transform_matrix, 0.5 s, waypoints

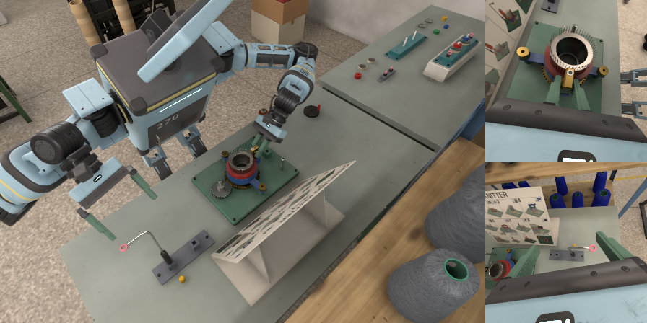R 498 -336 1177, 68 16 -71, 23 -97 0, 110. L 410 113 950, 0 -71 -71, -100 0 0, 20. Base. Camera 912 -336 1750, -49 38 -78, 66 75 -4
right matrix: 0.695 0.234 0.680 0.498 0.166 -0.972 0.164 -0.336 0.700 -0.001 -0.715 1.177; gripper: 0.110
left matrix: 0.003 -1.000 -0.001 0.410 -0.707 -0.001 -0.707 0.113 0.707 0.003 -0.707 0.950; gripper: 0.020
base: 0.000 0.000 0.000

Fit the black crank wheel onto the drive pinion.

left matrix: 0.003 -1.000 -0.001 0.410 -0.708 -0.001 -0.707 0.122 0.707 0.003 -0.708 0.958; gripper: 0.036
base: 0.000 0.000 -0.001
